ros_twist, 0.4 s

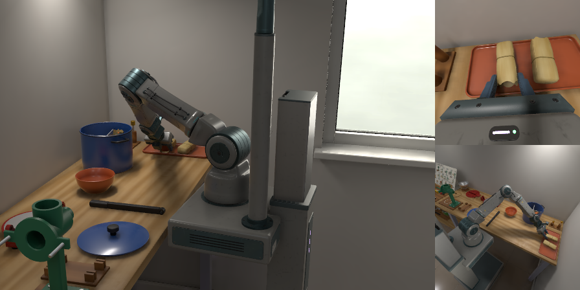R 504 -512 877, 6 -74 -67, -100 -8 0, 45. Base. Camera -390 1454 1590, 30 -90 -31, -95 -32 1

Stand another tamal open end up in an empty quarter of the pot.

twist: {linear: {x: 0.000, y: -0.008, z: 0.028}, angular: {x: 0.28, y: 0.02, z: 0.00}}
gripper: {position: 0.035}
cmd_vel: {linear: {x: 0.000, y: 0.000}, angular: {z: 0.000}}
